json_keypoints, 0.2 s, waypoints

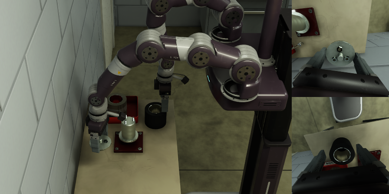R 306 -128 120, 0 0 -100, -1 100 0, 94. L 561 185 174, 1 0 -100, 26 97 0, 83. Base. Camera 385 1450 1367, 0 -79 -61, -100 0 0
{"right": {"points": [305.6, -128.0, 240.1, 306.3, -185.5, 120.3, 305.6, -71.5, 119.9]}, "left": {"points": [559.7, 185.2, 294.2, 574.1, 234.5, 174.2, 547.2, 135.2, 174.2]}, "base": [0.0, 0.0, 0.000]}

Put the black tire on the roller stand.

{"right": {"points": [300.5, -127.5, 239.5, 300.2, -184.4, 119.4, 301.1, -70.4, 119.5]}, "left": {"points": [560.6, 185.1, 294.3, 573.5, 229.6, 174.3, 549.1, 139.8, 174.4]}, "base": [0.2, 0.7, 0.000]}
